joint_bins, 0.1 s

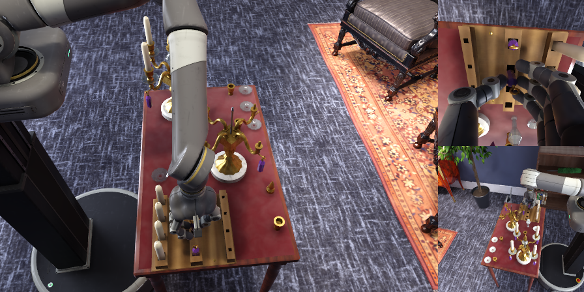R joints -7 76 -55 109 70 61 71, 440 -299 91, -2 0 -100, -100 6 2, 15, tips 0 -19 175, 30 15 177, 0 20 179, -30 14 177. Torso joints 974. Base. Camera 421 -699 917, 12 62 -78, 98 -17 2

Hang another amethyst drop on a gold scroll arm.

124 120 125 128 118 129 123 1 128 128 128 128 128 128 128 128 128 128 128 128 128 128 128 128
